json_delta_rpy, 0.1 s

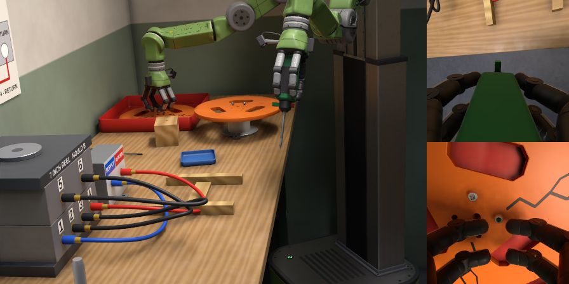R 533 -332 33, 4 2 -100, -49 87 0, 17, tips 19 -17 131, 18 16 131, -18 16 131, -18 -16 131. L 443 523 251, 31 28 -91, -56 -71 -42, 35, tips 18 25 146, 18 -26 146, -18 -25 146, -18 24 146. Base. Camera 1111 1886 617, -31 -90 -30, -93 35 -7

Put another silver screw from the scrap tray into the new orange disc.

{"right": {"position": {"x": 0.3, "y": 0.5, "z": -4.1}}, "left": {"grip": 0.16}}
